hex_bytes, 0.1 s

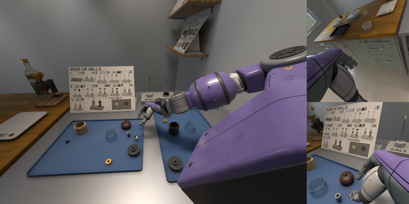R -65 354 422, -62 77 -16, -31 -5 95, 16, tips 15 25 125, 15 69 126, 7 43 74, -10 40 66. L -500 206 -329, 0 100 0, 78 0 -62, 96, tips 15 12 123, 21 -106 124, 4 -106 125, -13 -107 122. Base. Head -52 31. Camera 1342, 0 51 86, 100 0 0

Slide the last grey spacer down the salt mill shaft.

81C7E487B8177FF804D3E800800800800800800800800800800800800800800800800800800000800800800800800800800800800800800800800800800800800
